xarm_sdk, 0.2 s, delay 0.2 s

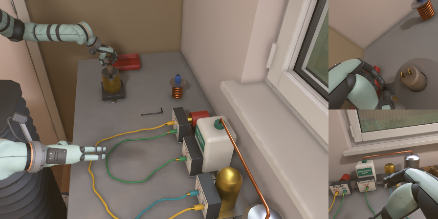R 382 -240 245, 36 70 -61, 89 -45 2, 81, tips 13 -10 103, 18 89 104, 3 90 105. L 459 394 112, 0 1 -100, -90 -45 0, 5, tips 14 -27 91, 15 -53 92, 5 -37 62. Base. Camera 473 -740 751, 16 76 -63, 98 -20 1
right.set_servo_cartesian([382.1, -240.3, 245.5, 178.2, -52.1, 64.9])
right.set_gripper_position(850)
right.move_thumb(12.6, -10.3, 103.3)
right.move_index(17.8, 89.0, 104.3)
right.move_middle(3.4, 89.6, 105.3)
left.set_servo_cartesian([459.4, 394.1, 112.1, -179.9, 0.5, -63.5])
left.set_gripper_position(56)
left.move_thumb(14.3, -26.8, 90.7)
left.move_index(15.2, -52.9, 91.7)
left.move_middle(5.4, -36.5, 62.0)
base.move(0.0, 0.0, 0.0)

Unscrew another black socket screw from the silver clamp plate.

right.set_servo_cartesian([382.2, -240.0, 245.2, 178.2, -52.0, 64.9])
left.set_servo_cartesian([460.6, 395.2, 112.3, -180.3, 0.1, -113.4])
left.move_thumb(14.3, -26.9, 90.7)
left.move_index(15.0, -52.6, 91.5)
left.move_middle(5.4, -36.5, 62.1)
base.move(0.0, 0.1, 0.0)
